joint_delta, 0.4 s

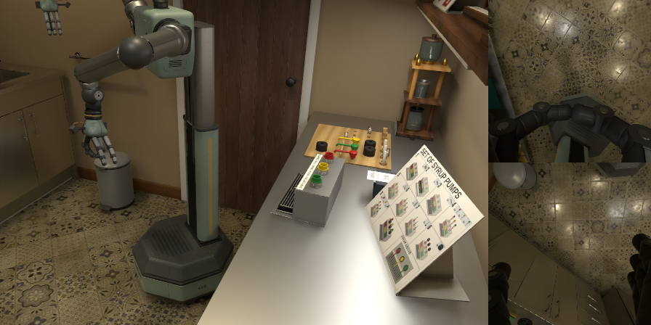R joints -10 140 6 94 -76 48 18, 449 -500 1319, 0 0 -100, 0 100 0, 126, tips 0 -75 145, 23 74 147, 0 74 147, -23 74 147. L joints 97 55 -117 123 -75 -20 -87, 439 311 974, 14 16 -98, 45 -89 -9, 0, tips 0 10 129, 23 -91 138, 0 -4 130, -23 -91 138. Torso joints 856. Base. Camera 593 1724 1626, -44 -78 -44, -88 47 3

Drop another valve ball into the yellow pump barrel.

R500501501500500500501500 L500501500500501499499500t500498499i500501500m500502499r500500500 B500500410
